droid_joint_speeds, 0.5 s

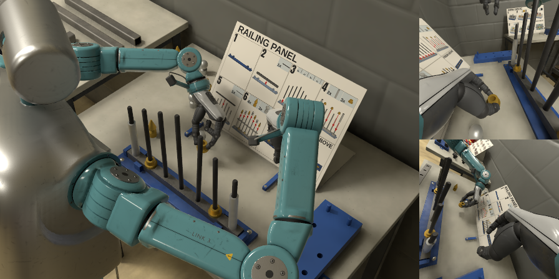R joints 66 77 -29 115 102 -81 -12, 455 -330 261, 0 -1 -100, 68 74 0, 22, tips 15 21 124, 15 73 125, 6 43 74. L joints 79 6 -73 56 110 -70 -24, 491 -80 73, -55 -16 -82, -27 96 0, 9, tips 16 -29 124, 16 -63 125, 7 -44 63. Torso joints 218. Base. Camera -216 -759 1117, 50 47 -73, 68 -73 0

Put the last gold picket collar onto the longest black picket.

[0.00, 0.00, 0.00, 0.00, 0.00, 0.00, 0.00, 0.77, 0.000, 0.000, 0.000, 0.000, 0.000, 0.000, 0.000, 0.000, 0.000, 0.50, -0.25, -0.04, -0.21, 0.35, -0.38, 0.01, 1.00, 0.000, 0.000, 0.000, 0.000, 0.000, 0.000, 0.000, 0.000, 0.000, 0.001, 0.001, 0.000, 0.000]
